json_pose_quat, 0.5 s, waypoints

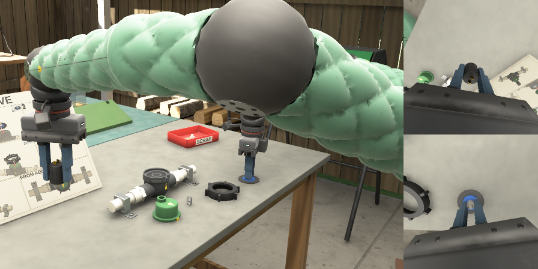R 649 38 20, 0 0 -100, 30 -95 0, 16. L 749 615 167, 0 0 -100, 85 52 0, 30. Camera 37 1082 511, 58 -76 -30, -79 -61 3
{"right": {"position": [0.649, 0.038, 0.020], "rotation": [0.000, 0.989, 0.151, -0.002], "gripper": 0.016}, "left": {"position": [0.749, 0.615, 0.167], "rotation": [0.000, -0.489, -0.872, 0.001], "gripper": 0.030}}

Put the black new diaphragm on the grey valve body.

{"right": {"position": [0.673, 0.085, 0.059], "gripper": 0.000}, "left": {"position": [0.749, 0.615, 0.168], "gripper": 0.016}}
